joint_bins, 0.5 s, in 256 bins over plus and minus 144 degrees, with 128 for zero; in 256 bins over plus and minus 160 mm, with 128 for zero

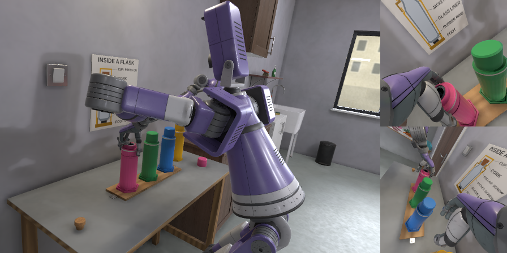R joints 92 73 -48 114 103 -75 -18, 446 -240 297, 0 0 -100, 54 84 0, 47, tips 15 16 124, 24 78 125, 6 78 125, -10 41 66. L joints 134 54 -118 137 50 -69 89, 438 139 191, -1 0 -100, -100 7 1, 80, tips 15 1 124, 23 -94 125, 6 -94 125, -10 -41 66. Torso joints 434. Base. Camera -244 869 571, 47 -85 -24, -85 -51 13

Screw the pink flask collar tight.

128 128 128 128 128 128 128 124 128 128 128 128 128 128 128 128 128 128 128 128 124 114 133 121 141 104 164 184 128 123 128 128 132 128 128 132 128 128 128 128 128 128 128 128
